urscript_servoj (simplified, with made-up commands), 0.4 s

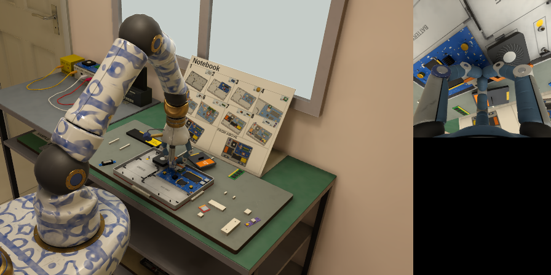R joints 4 37 16 107 -16 39 -7, 505 66 44, -1 -1 -100, 88 48 -1, 3, tips 0 -9 132, 8 4 133, -9 6 133. Torso joints 519. Base. Camera -360 -677 812, 70 50 -50, 61 -79 7
servoj([0.0758, 0.6447, 0.2857, 1.8653, -0.2798, 0.6783, -0.1251])
rq_move(249)
set_thumb([0.000, -0.009, 0.132])
set_index([0.008, 0.004, 0.133])
set_middle([-0.009, 0.006, 0.133])
set_torso([0.519])
set_base([0.000, 0.000, 0.0000])

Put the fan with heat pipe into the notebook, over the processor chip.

servoj([0.0935, 0.6577, 0.2947, 1.8714, -0.2697, 0.6568, -0.1427])
rq_move(254)
set_thumb([0.000, -0.007, 0.130])
set_index([0.004, 0.004, 0.130])
set_middle([-0.004, 0.001, 0.129])
set_base([0.000, 0.000, -0.0001])
